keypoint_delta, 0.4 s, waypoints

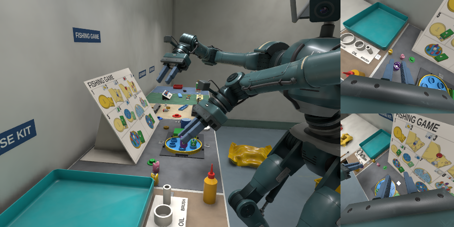R -23 131 853, -48 68 -55, -76 0 65, 35. L 43 250 579, -72 68 -15, -20 1 98, 19. Base. Camera 374, 0 30 95, 100 -1 0

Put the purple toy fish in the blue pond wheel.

R500500500500499500500499500 L472519663504501475506501494 B500500500
